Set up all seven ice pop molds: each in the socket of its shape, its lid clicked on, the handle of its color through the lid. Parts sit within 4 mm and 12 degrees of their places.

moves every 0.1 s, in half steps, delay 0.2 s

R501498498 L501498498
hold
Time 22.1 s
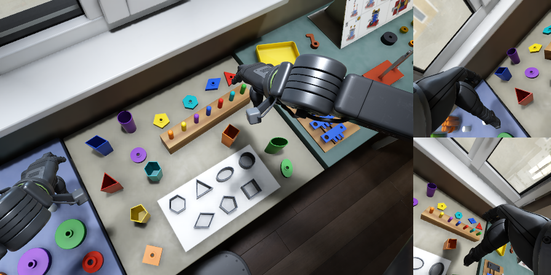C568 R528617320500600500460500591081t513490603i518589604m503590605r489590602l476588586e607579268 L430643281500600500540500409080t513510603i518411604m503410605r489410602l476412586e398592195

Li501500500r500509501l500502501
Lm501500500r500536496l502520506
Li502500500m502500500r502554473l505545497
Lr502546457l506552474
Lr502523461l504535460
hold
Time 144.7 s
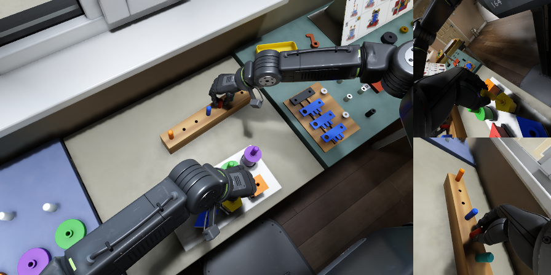C568 R520671349500600500402500521010t512528606i521551606m505549606r491534555l482533550e612604330 L525649275501600499405501470008t513472605i520448605m505454606r492465550l482466545e450593218

Rt501513497r500500497l500500498
Ri499493498m500497498
Rl501500498
Rr500500498l501501498
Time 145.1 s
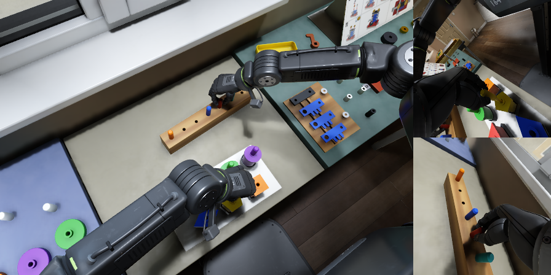C568 R520671349500600500402500521008t512530605i521550606m505550605r491534554l482533548e612604330 L525649275501600499405501470008t513472605i520448605m505454606r492465550l482466545e450593218

hold
L501506498
Rr500501498l500501499 L501520498
L501536498
L501554498
L501556498
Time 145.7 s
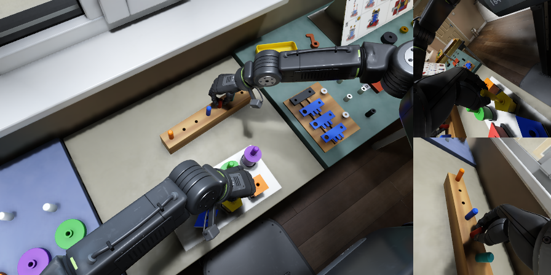C568 R520671349500600500402500521008t512530605i521550606m505550605r492534551l482534546e612604330 L525650275501600499405501470008t513472605i520448605m505454606r492465550l482466545e450594218

L501548498
L501532498t500498500i500502500
Rt503510498 Lt500501500i500501500m500501500
Li500499500m500499500
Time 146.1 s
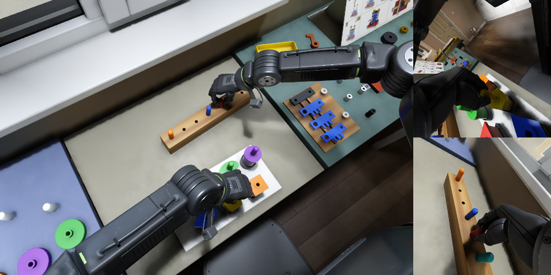C568 R520671349500600500402500521008t512530605i521550606m505550605r492535550l482535545e612604330 L525658275501600499405501470008t513472605i520448605m505454606r492465550l482466545e450598220

Lt500502500i500498500m500498500
Lt500502500i500497500m500497500
Lt500503500i500497500m500496500
Lt500507500i500493500m500489500r500500502l500500501
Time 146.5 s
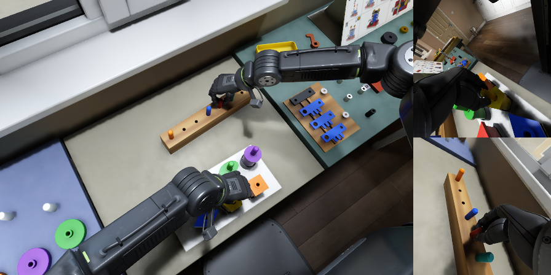C568 R520671349500600500402500521008t512530606i521550606m505550605r492535550l482535545e612604330 L525661275501600499405501470011t513474605i520447605m505453606r492465550l482466545e450599220

Lt500506500i500495500r500501504l500501502
Lt500504500i500497500l500502503
hold
Lr500500502l500500501
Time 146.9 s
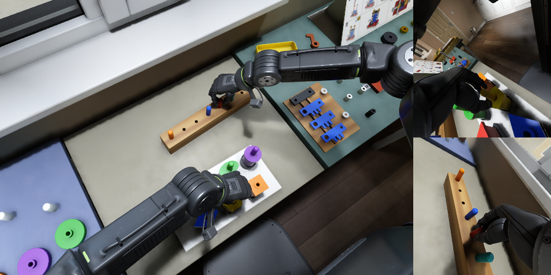C568 R520671349500600500402500521008t512530606i521550606m505550605r492535550l482535545e612604330 L525661275501600499405501470025t512480605i520441605m505443606r492466553l482467547e450599220

Ll500500501
hold
Ll501500501
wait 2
L501492498l500500501
L501478498e499484497
R501492498t503511497i498492497m500497499 L496450500500498500500e500470491
R501480498 L488420505500496500500
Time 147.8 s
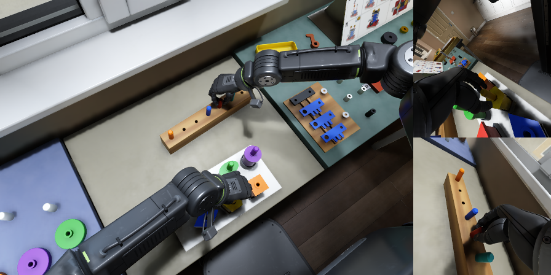C568 R520671349500600500402500521008t512530606i521550606m505550605r492535550l482535545e612604330 L525660275501600499405501470026t512480605i520441605m505441606r492466555l482468549e450599220

R501452498 L468408520500488500500
R501418498 L440414535500478500500
R501390498 L414438554500468500500
R501374498e511444496 L396462563499462502500e495490473
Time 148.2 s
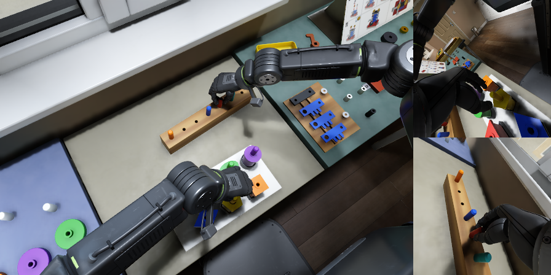C568 R520669349500600500402500521008t512530606i521550606m505550605r492535550l482535545e613603330 L523650276501600500405501468026t512480605i520441605m505441606r492466555l482468550e450594218

R495380478500496500500 L386480569499458502500e496494480
R490404444500486500500 L383488572499456502500e497496488
R484436410500476500500 L381490571501456503500e499502497
R479464383500468500500 L381492571501456503500e501498503
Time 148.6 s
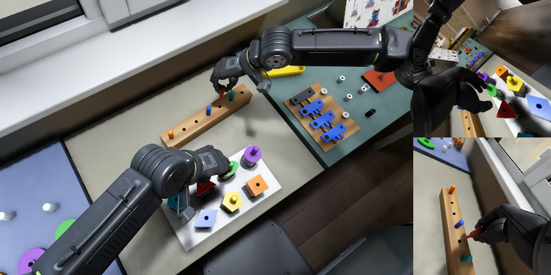C568 R520651349500600500402500521008t512530606i521550606m505550605r492535550l482535545e615595330 L508642285501600499413501450026t512480605i520441605m505441606r492466555l482468550e449592213

R476480371500466500500 L383492572501456503500
R475490365498464499500 L382492573501454503500
R475492365498462499500 L384492573501456503500
R476492363498462499500 L385492571503456504500
